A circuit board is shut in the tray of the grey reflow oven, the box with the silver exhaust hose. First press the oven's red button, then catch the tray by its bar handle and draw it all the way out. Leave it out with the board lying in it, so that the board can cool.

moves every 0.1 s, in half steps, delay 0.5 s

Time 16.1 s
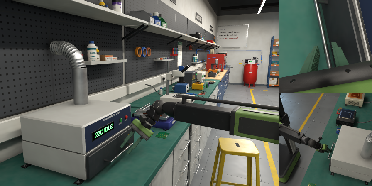C511 R481619496440578485423447535032e540567492

hold
hold
hold
hold
hold
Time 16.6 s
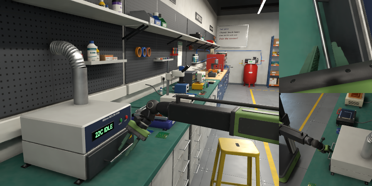C511 R480621496444581483420452536031e537567493

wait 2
R509500496
R521500490
R543500481
R564500470
R585500460
R599500455
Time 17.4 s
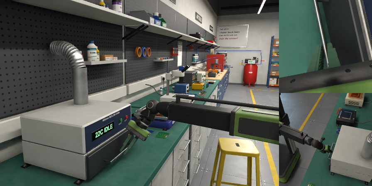C511 R480621496444581484420452536012e538567493

R605500453
R608500451
R608500451
R608500451
R608500451
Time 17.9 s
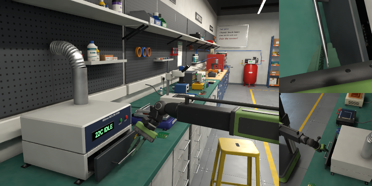C511 R495621489444581484420452536012e551567486

R605500453
R599500455
R587500461
R566500470
R548500478
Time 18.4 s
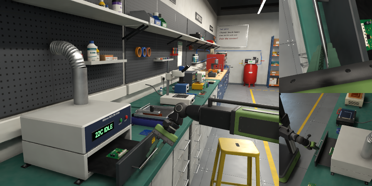C511 R515621480444581484420452536012e573567475

R534500485
R525500489
R516500493
hold
hold
